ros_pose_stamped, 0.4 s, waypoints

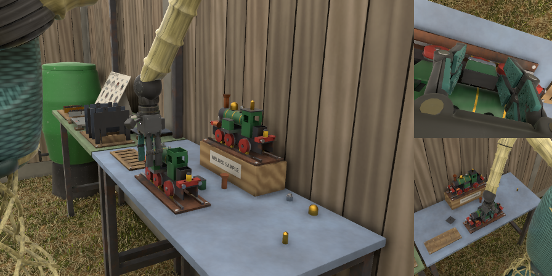R 530 -13 117, 0 0 -100, 29 96 0, 60. Base. Camera -166 -903 484, 71 65 -26, 68 -73 2
pose: {position: {x: 0.5297, y: -0.0132, z: 0.1169}, orientation: {x: 0.146, y: 0.989, z: -0.001, w: 0.001}}
gripper: {position: 0.0596}
base: {forward: 0.0000, left: 0.0000, turn_left: 0.000}

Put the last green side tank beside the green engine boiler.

pose: {position: {x: 0.5378, y: -0.0184, z: 0.1750}, orientation: {x: 0.147, y: 0.989, z: -0.001, w: 0.002}}
